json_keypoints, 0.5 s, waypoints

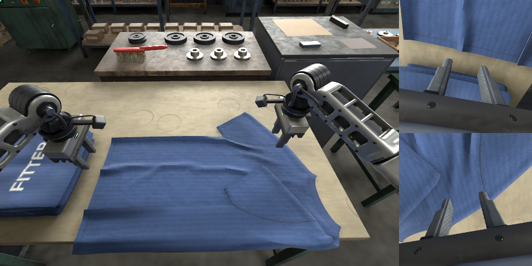R 490 -240 905, 8 0 -100, 100 -1 8, 43. L 415 314 904, 8 0 -100, -100 0 -8, 42. Base. Head 0 49. Camera 118 0 1346, 66 0 -75, 0 -100 0
{"right": {"points": [480.2, -239.8, 1024.2, 458.4, -239.9, 902.1, 520.8, -240.4, 907.0]}, "left": {"points": [405.1, 313.0, 1023.9, 384.0, 313.6, 901.8, 445.7, 313.5, 906.8]}, "base": [0.0, 0.0, 0.000], "head": [0.000, 0.850]}

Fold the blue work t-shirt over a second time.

{"right": {"points": [561.8, -187.8, 1001.5, 530.8, -187.8, 881.6, 592.4, -188.2, 881.4]}, "left": {"points": [456.5, 306.3, 1002.8, 425.4, 305.9, 882.8, 487.4, 305.7, 882.8]}, "base": [0.5, 0.0, 0.000]}
